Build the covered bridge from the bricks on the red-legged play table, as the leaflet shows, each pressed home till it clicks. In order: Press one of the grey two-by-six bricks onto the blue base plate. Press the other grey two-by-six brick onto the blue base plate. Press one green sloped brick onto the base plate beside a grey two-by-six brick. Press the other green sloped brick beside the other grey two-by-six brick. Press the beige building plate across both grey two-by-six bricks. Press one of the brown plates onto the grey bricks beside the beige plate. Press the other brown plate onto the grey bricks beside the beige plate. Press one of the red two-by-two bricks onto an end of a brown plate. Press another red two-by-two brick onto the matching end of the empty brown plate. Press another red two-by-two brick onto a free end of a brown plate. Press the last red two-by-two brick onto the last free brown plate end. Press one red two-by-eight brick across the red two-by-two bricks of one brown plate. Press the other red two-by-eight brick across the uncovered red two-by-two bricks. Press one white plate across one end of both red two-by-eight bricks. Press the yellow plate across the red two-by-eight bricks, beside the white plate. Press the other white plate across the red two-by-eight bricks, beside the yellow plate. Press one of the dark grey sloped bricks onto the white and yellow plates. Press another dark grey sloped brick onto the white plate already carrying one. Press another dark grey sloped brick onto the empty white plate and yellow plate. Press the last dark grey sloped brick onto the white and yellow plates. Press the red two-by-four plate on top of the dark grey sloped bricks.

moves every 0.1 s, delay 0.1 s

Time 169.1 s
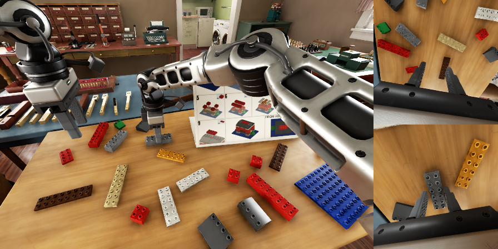C538 R475597355500600500521500402038e531519315 L435560322500600500527500404046e402492259

hold
R500500500500500499486
hold
hold
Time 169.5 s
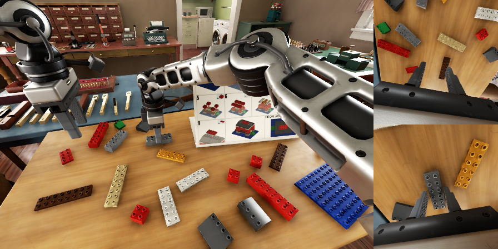C538 R475597354500600500521500402031e531519315 L435560322500600500527500404046e402492259

hold
R500502500
R500505500
R500506500
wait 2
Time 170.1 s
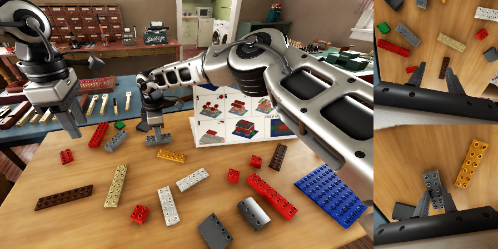C538 R475597355500600500521500402028e530519315 L435560322500600500527500404046e402492260

R500502500500500500510
R500499501
hold
R500498500
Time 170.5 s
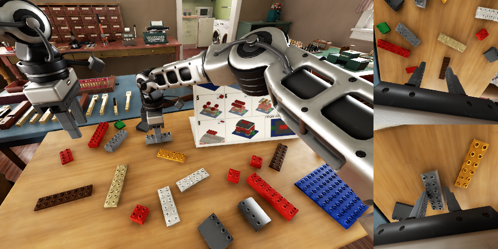C538 R475596355501600500521500402038e531519315 L435560322500600500527500404046e402492259

hold
hold
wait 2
R500500500500500500486
hold
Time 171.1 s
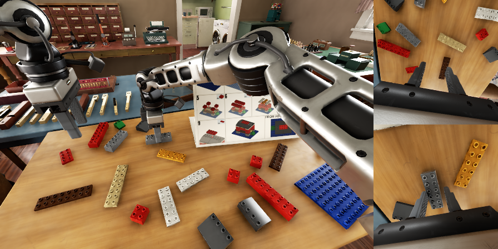C538 R475596354500600500521500402037e531519315 L435560322500600500527500404046e402492259

hold
hold
R500502500
R500504500
R500505500
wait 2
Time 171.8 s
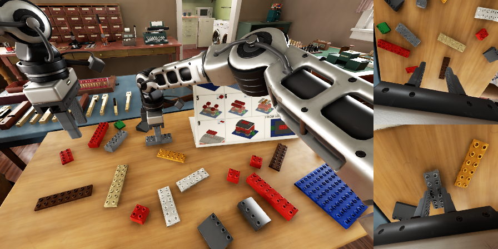C538 R475596355500600500521500402025e530519315 L435560322500600500527500404046e402492259

hold
R503494497500502500490 L500502502500498500492
R508484493500505500490 L500504505500496500500
R521478484500508500490 L500507508500494500500
R534481472499511500500e546471501 L500509510500491500500e502508509
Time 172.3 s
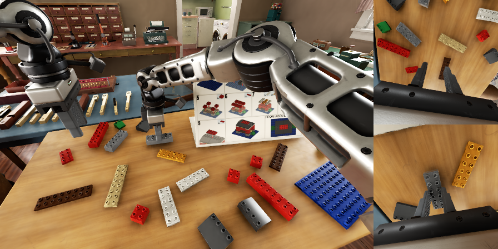C538 R476593353500600500517500402025e533516315 L435560323500600500530500405038e402492260

R542489465499513500500e554476500 L500510512500490500500e501512511
R543495464500513500500e552481496 L500510513500490500500e502511510
R544499463500513499500e550488494 L500510512501490500500
R544500463499513499500e549493492 L500510512501490500500
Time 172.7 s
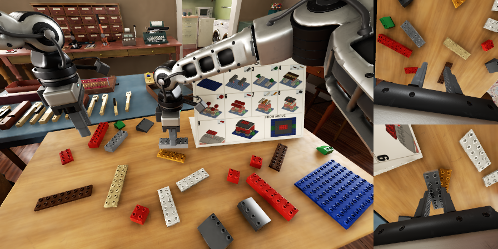C538 R494588338500600501498501400025e559504313 L435565328500600500544500410038e404497265

R544500463499513500500e551498490 L500511512500490500500
R544500464499513500500e553506489 L500511512500491500500
R544500464499513499500e552510486 L500510512500490500500
R545500464500513499500e551514482 L500510512500490500500
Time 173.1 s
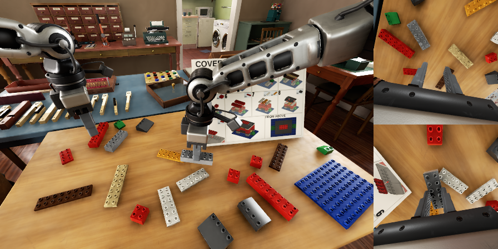C538 R511588324499600500481500402025e576504310 L435569333500600500555500417038e406499268

R546500467500513499500e554519477 L500511512500490500500
R548500470500513500500e556526471 L500510512500490500500e505511509
R552501476499513499500e557530462 L500510512500490500500e503514509
R554501483499513499500e555536453 L500510512501490500500e504513510
